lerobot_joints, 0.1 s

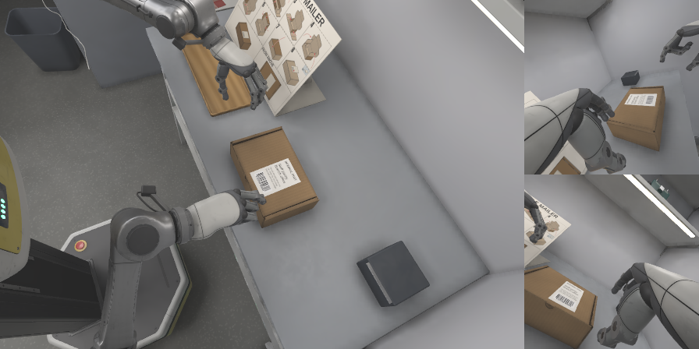R joints 0 21 -50 133 -44 -77 57, 477 -127 972, 53 -2 -85, 84 -9 53, 46, tips 12 8 134, 16 93 135, 7 47 80, -11 44 71. L joints 34 59 -46 116 75 -39 6, 589 160 952, -5 -36 -93, -66 71 -24, 70, tips 12 -8 134, 25 -94 136, 6 -94 135, -11 -94 131. Torso joints 797. Base. Camera 362 -311 1622, 26 34 -90, 90 -42 10
{"right_j1.pos": 0.0, "right_j2.pos": 21.0, "right_j3.pos": -50.5, "right_j4.pos": 133.5, "right_j5.pos": -44.1, "right_j6.pos": -77.1, "right_j7.pos": 57.0, "right_grip.pos": 44, "right_thumb_x.pos": 11.6, "right_thumb_y.pos": 7.9, "right_thumb_z.pos": 133.7, "right_index_x.pos": 16.0, "right_index_y.pos": 93.4, "right_index_z.pos": 135.2, "right_middle_x.pos": 7.1, "right_middle_y.pos": 46.8, "right_middle_z.pos": 80.1, "right_ring_x.pos": -11.1, "right_ring_y.pos": 43.8, "right_ring_z.pos": 70.9, "left_j1.pos": 34.3, "left_j2.pos": 59.0, "left_j3.pos": -46.4, "left_j4.pos": 115.6, "left_j5.pos": 75.4, "left_j6.pos": -38.5, "left_j7.pos": 6.2, "left_grip.pos": 68, "left_thumb_x.pos": 11.6, "left_thumb_y.pos": -7.7, "left_thumb_z.pos": 133.6, "left_index_x.pos": 24.6, "left_index_y.pos": -94.0, "left_index_z.pos": 135.6, "left_middle_x.pos": 6.4, "left_middle_y.pos": -94.0, "left_middle_z.pos": 135.1, "left_ring_x.pos": -11.3, "left_ring_y.pos": -93.9, "left_ring_z.pos": 131.4, "t1.pos": 797.4, "forward.pos": 0.0, "left.pos": 0.0, "turn_left.pos": 0.0}

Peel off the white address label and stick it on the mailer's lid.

{"done": true}
